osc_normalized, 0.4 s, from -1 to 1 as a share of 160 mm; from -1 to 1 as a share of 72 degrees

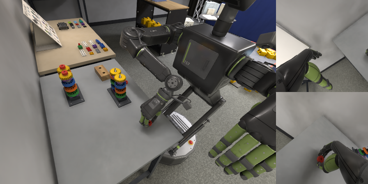R 416 82 30, 0 0 -100, 100 2 0, 17, tips 15 30 124, 24 61 125, 6 62 125, -9 40 60, -20 39 54. L 417 327 309, 0 0 -100, -100 0 0, 96, tips 15 12 123, 21 -106 124, 4 -106 125, -13 -107 122, -28 -104 102. Base. Camera 669 310 565, -42 -57 -71, -84 53 7

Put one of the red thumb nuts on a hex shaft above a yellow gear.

[0.068, -0.284, 0.443, 0.000, 0.000, 0.056, 0.94, 0.000, 0.000, 0.000, 0.000, 0.000, 0.000, 0.000, 0.000, 0.000, 0.000, 0.000, 0.000, 0.000, 0.000, 0.000, -0.001, -0.002, 0.001, 0.000, 0.000, 0.000, -1.00, 0.000, 0.000, 0.000, 0.000, 0.000, 0.000, 0.000, 0.000, 0.000, 0.000, 0.000, 0.000, 0.000, 0.000, 0.000, 0.000, 0.000, 0.000]
